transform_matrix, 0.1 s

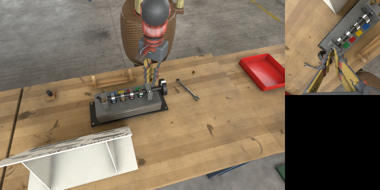R 578 80 197, 2 0 -100, -38 -93 -1, 12. Base. Camera 1027 107 705, -57 -8 -82, -14 99 -1
matrix: 0.926 -0.378 0.017 0.578 -0.378 -0.926 0.005 0.080 0.014 -0.011 -1.000 0.197; gripper: 0.012
base: 0.000 0.000 0.000

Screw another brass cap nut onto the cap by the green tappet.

matrix: 0.985 -0.170 0.010 0.556 -0.170 -0.985 0.000 0.062 0.010 -0.001 -1.000 0.181; gripper: 0.000
